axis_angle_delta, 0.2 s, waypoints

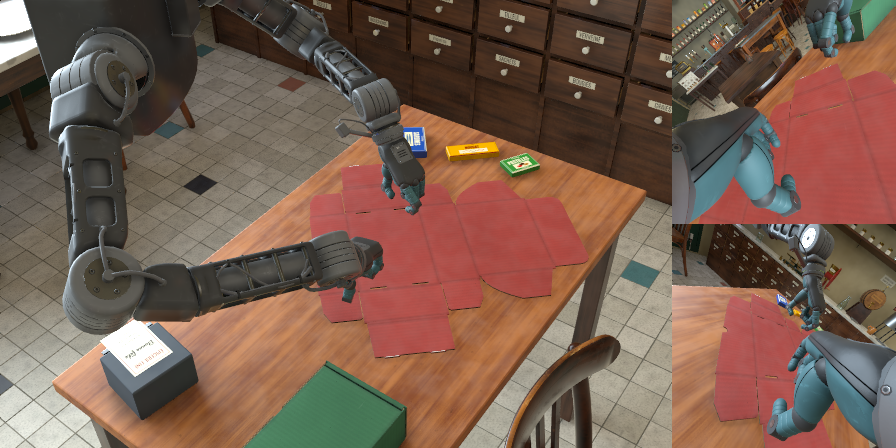R 429 -204 889, 4 14 -99, 25 96 14, 28, tips 17 18 106, 16 77 107, 6 44 74, -10 40 66. L 482 33 882, 1 0 -100, -67 74 -1, 28, tips 17 -18 106, 16 -77 107, 6 -44 74, -10 -40 66. Base. Camera 597 -1230 1914, -15 75 -65, 99 16 -5

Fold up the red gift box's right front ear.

right position: -0.6 0.2 -3.0; rotation: 0.00 0.00 1.00 4.5; gripper: 2.8; thumb: 0.0 0.0 0.0; index: 0.0 0.0 0.0; middle: 0.0 0.0 0.0; ring: 0.0 0.0 0.0
left position: -0.1 -1.8 -3.0; rotation: 0.10 0.22 -0.97 2.1; gripper: 2.8; thumb: 0.0 0.0 0.0; index: 0.0 0.0 0.0; middle: 0.0 0.0 0.0; ring: 0.0 0.0 0.0
base: 0.0 0.0 0.0
